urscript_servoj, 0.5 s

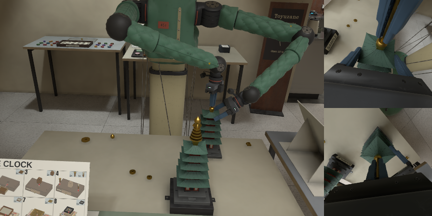R joints 91 2 -111 107 84 -69 -128, 534 237 298, 0 0 -100, -81 59 0, 7. L joints 68 73 -105 119 130 -33 -87, 535 257 237, -2 -81 -58, -100 3 0, 92. Torso joints 842. Base. Camera 1816 -12 889, -90 -1 -44, -2 100 3
servoj([1.5967, 0.0346, -1.9425, 1.8639, 1.4730, -1.2108, -2.2421]) # right
rq_move(238) # right
servoj([1.1785, 1.2766, -1.8294, 2.0782, 2.2698, -0.5801, -1.5180]) # left
rq_move(42) # left
set_torso([0.842])
set_base([0.000, 0.000, 0.0000])

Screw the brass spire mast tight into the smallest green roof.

servoj([1.5801, 0.0428, -1.9237, 1.8651, 1.4663, -1.2338, -1.6328]) # right
rq_move(254) # right
servoj([1.1820, 1.2776, -1.8297, 2.0807, 2.2680, -0.5825, -1.5117]) # left
rq_move(53) # left
set_torso([0.839])
set_base([0.000, 0.000, -0.0003])
